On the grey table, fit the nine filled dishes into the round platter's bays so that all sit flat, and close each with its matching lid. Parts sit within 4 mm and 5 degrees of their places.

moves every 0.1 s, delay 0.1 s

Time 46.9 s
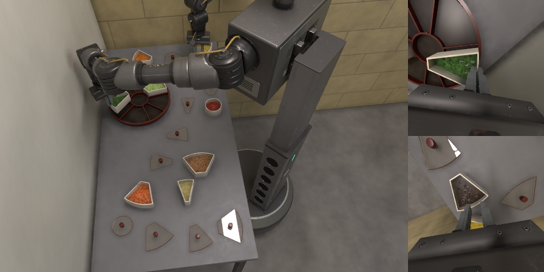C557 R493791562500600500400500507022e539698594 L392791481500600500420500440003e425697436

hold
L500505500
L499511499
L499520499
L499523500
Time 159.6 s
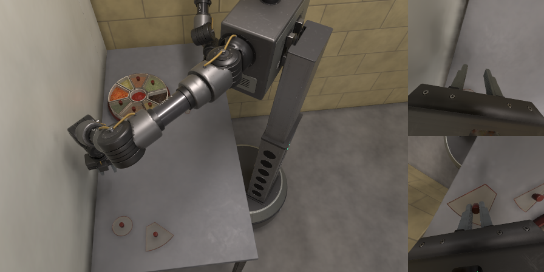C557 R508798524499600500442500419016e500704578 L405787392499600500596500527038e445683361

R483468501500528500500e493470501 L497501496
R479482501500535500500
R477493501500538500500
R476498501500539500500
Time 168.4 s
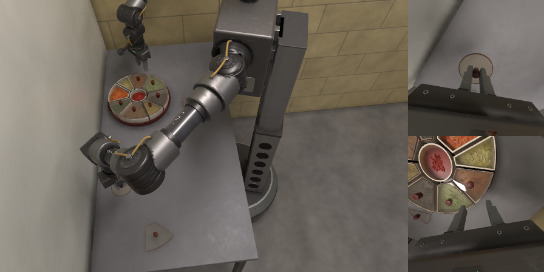C557 R423785536500600500428500570044e456688577 L420787381499600500582501557016e460686343

R469499557e505493514 L501500569e463506539
R470500554 L501499569e464506542
R473500548 L501499567e466506545
R479500537 L501500567
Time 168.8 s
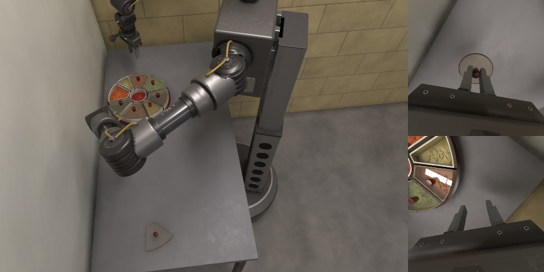C557 R411785558500600500428500570044e458685583 L420787408499600500582501557016e446688357

R486499525 L501500567
R493499513 L501500567
R497500506 L501500568
L501499568
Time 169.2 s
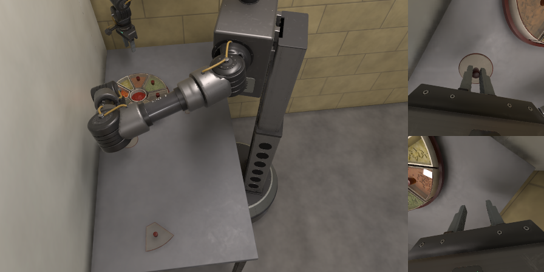C557 R406785567500600500428500570044e458686583 L420787434499600500582500557016e433691378

L501499567
L501499567e488503563
L501499567e491496567
L501499568e495492569
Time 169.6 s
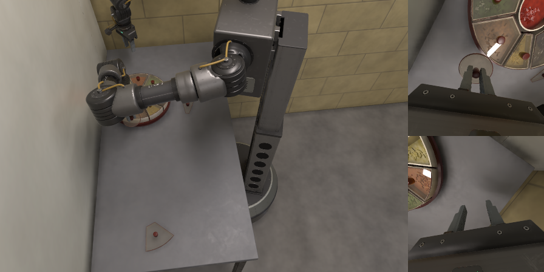C557 R406785567500600500428500570044e458686582 L420787461500600500582500557016e426694402

R501500500 L501499567e500493568
L501500567
L501499566
L501504556
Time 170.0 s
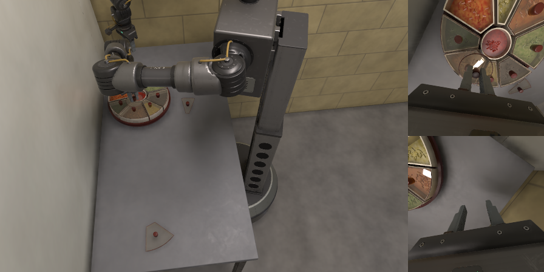C557 R406785567500600500428500570044e458686583 L420787488500600500582500557016e426692430

L501513540
L500518522
L500517509
L499511501
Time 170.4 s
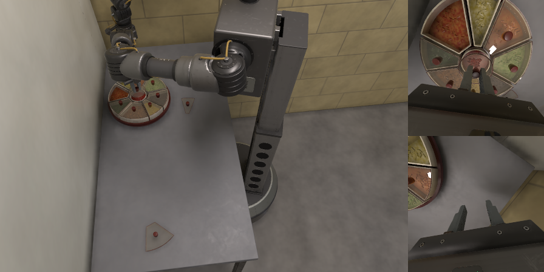C557 R406785567500600500428500570044e458686583 L420791503500600500582500557016e431695448

hold
hold
hold
hold
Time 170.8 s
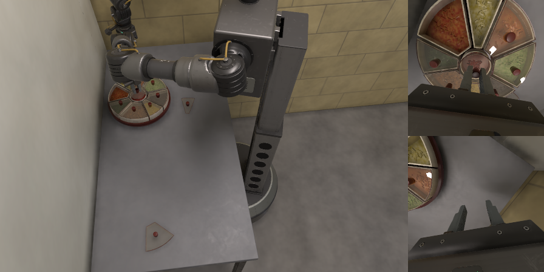C557 R406785567500600500428500570044e458686583 L420794502499600500582500557016e432697449

L500504500
L499508499500499500500
L500509499500496500500
L500506499500492500500
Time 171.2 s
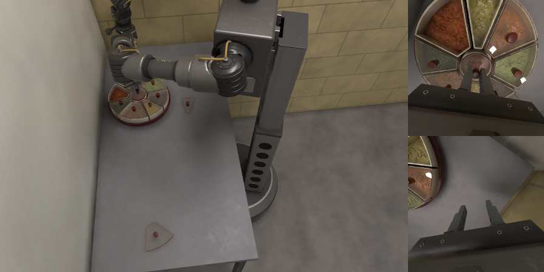C557 R406785567500600500428500570044e458686583 L420796502499600500582500557016e432698450

L501503500500487500500
L500502500500483500500
L500501500500480500500
L500501500500480500500
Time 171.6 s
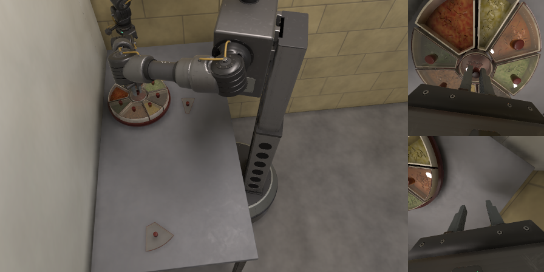C557 R406785567500600500428500570044e458686583 L420797502499600500570500572016e433701449

L500501500500480500500
L500501500500483500500
L500503500500493500500
L500504500500503500500
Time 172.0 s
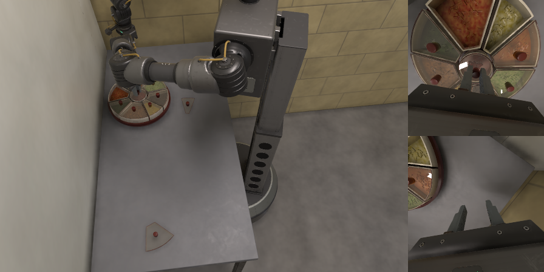C557 R406785567500600500428500570044e458686583 L420797502499600500550500587016e433703449

L500506500500506500500
L500507500500505500500
hold
L500507500
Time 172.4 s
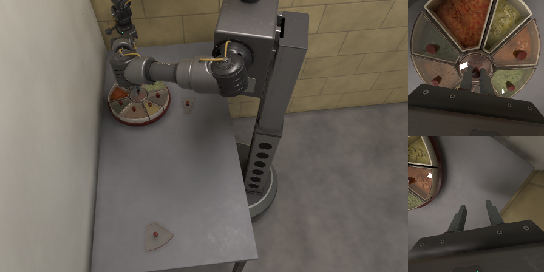C557 R406785567500600500428500570044e458686583 L420797502499600500554500584016e433703449

hold
hold
L500502500
L500497500500499500500
L500496500500494500500
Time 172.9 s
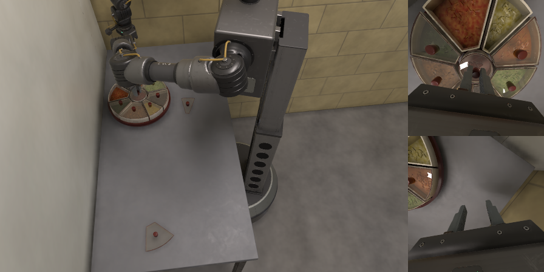C557 R406785567500600500428500570044e458686583 L420797502499600500555501584016e433703449

L500497500500489500500
L501499500501486500500
L501501500501485500500
L500501500501485500500
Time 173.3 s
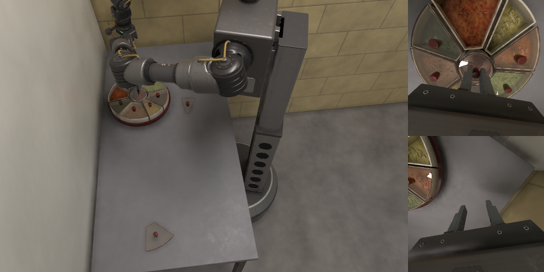C557 R406785567500600500428500570044e458686583 L420797502499600500542500591016e433703449

L500502500500485500500
L500501500500485500500
L500501500500487500500
L500501500500494500500
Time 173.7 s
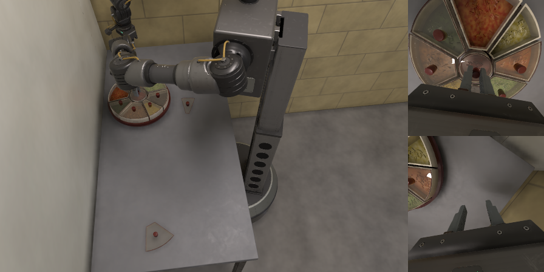C557 R406785567500600500428500570044e458686583 L420797502499600500522500598016e433705448

L500502500500501500500
L500504500500505500500
L500504500
L500503500500502500500
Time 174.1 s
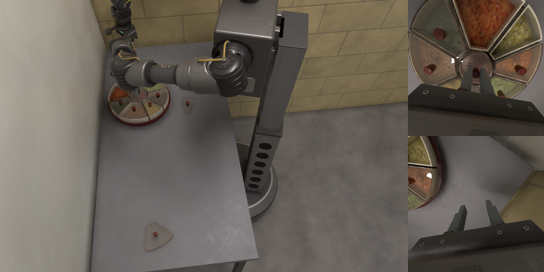C557 R406785567500600500428500570044e458686583 L420798502499600500522500597016e434706448

hold
hold
hold
L500502500500500500512
hold
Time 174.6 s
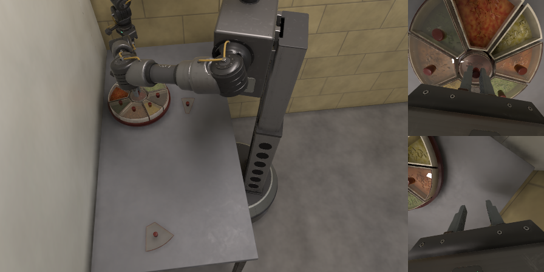C557 R406785567500600500428500570044e458686583 L420798502499600500523500597016e434706449

L500502500
hold
R503499498500499500494 L500497500500500500516
R507500493 L501491500
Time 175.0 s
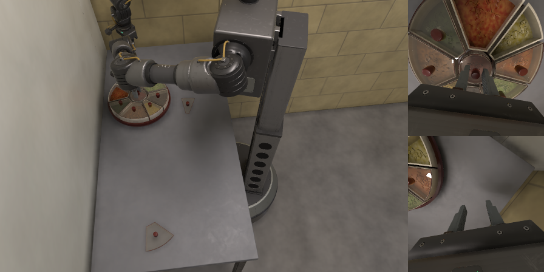C557 R406785567500600500428500570044e458686583 L420799502499600500523500597028e434706449

R515501485500497500500 L501479498e493484494
R524501477500496500500 L501467494e488470489
R534501468500494500500 L503466480e484465477
R540501460500493500500 L508477460500500500500e482468461
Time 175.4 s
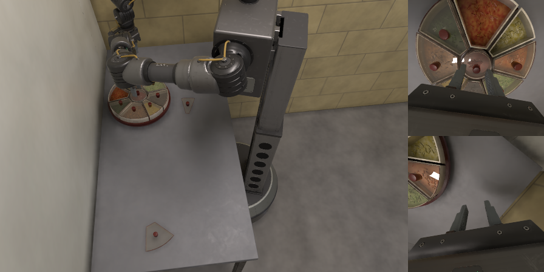C557 R411785562500600500426500567038e459685585 L420791502499600500523500597044e431700447

R545502456500493500500 L512489443e483476447
R546501453500493500500 L513497436e487486441
R546501454500492499500 L512500435
R546502454500492499500 L512501435
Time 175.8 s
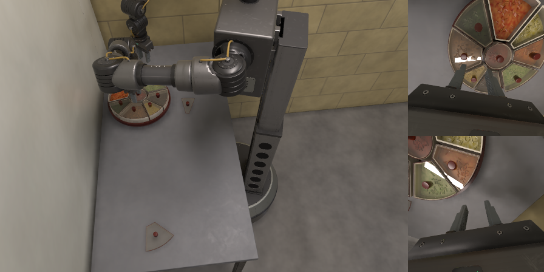C557 R428786546499600501420499560038e460686587 L424785483498600500523500597044e425690428

R546502455499492499500e491505479 L512500436
R547502455499492500500 L513501436
R547502455500492500500 L513501436
R546502455500493499500 L513501436
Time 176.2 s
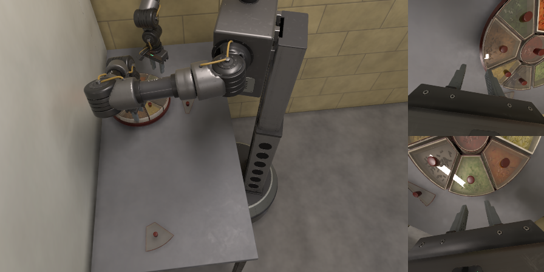C557 R447787528499600500414499550038e457688580 L429785458499600500523500597044e425689403

R545502454500493499500 L513500436
R545502455500492499500 L513500437
R545504456500492500500e490506443 L513500437
R544507458500493500500e492501437 L513500436
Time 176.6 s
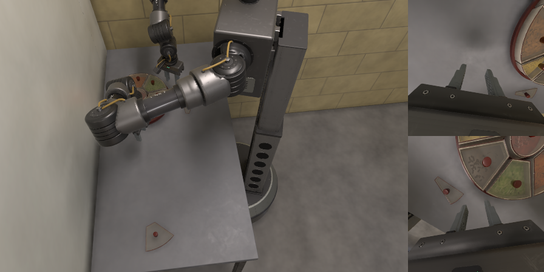C557 R465788510500600500409500541038e453694564 L434785432499600501523500597044e433689378

R536515467500494500500e498510448 L513501436
R523526479e504525472 L512501437
R511530490500498499500e508533491 L512500437
R503525498 L512500439
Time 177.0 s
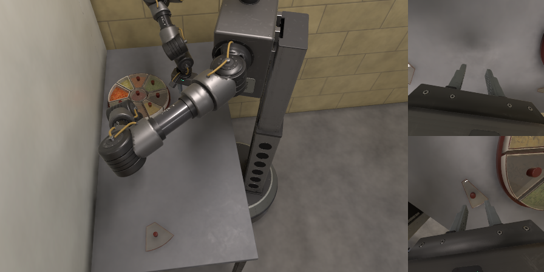C557 R479793497499600500406499534038e452698544 L439786407499600501523500597044e448687354

R501515502 L512500439
L513500437
R500501499 L513500435
L513500435
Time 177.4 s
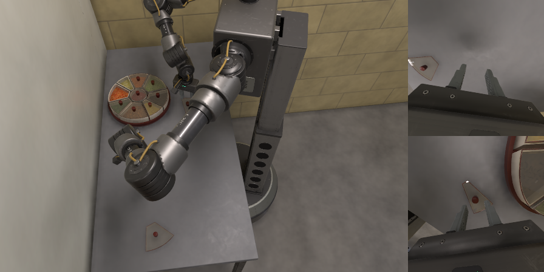C557 R480801496500600500406500533038e454705544 L444786382499600500523500597044e469684336

L512500436
R500500501 L512500438
L511500442
L510500448
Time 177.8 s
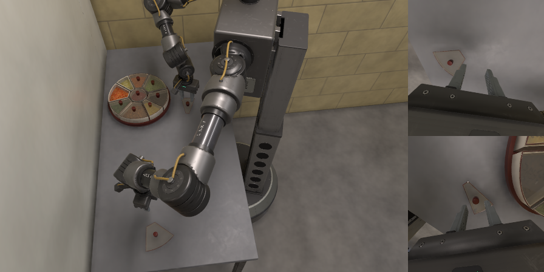C557 R480801496500600500406500533038e454705544 L450786357499600501523500597044e490681326

L508500458
L506500471
L503500484
L501499494
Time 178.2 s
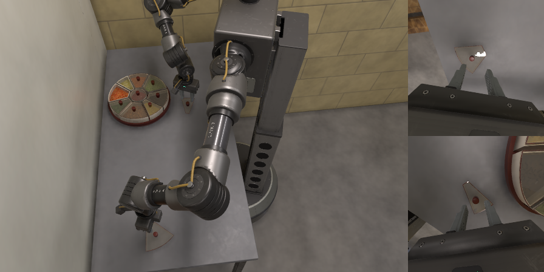C557 R480801496500600500406500533038e454705544 L453786339499600501523500597044e500680324

hold
hold
hold
R500504499
